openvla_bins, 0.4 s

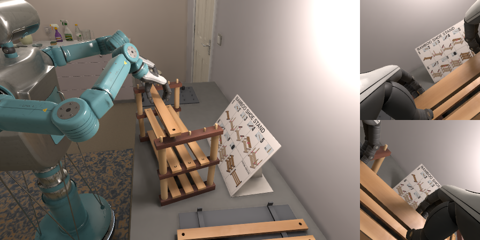R -91 -82 854, 0 83 55, 94 -18 28, 31, tips 15 23 125, 21 69 126, 4 70 125. L -148 -173 988, 5 91 41, -94 18 -28, 31, tips 15 -24 124, 20 -70 125, 4 -71 125. Base. Camera 767, 0 -83 -55

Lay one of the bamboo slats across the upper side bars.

128 132 132 127 126 128 43 129 131 126 128 126 128 128 127 128 126 132 132 128 127 127 44 128 125 127 129 131 127 128 129 128 128 128 128
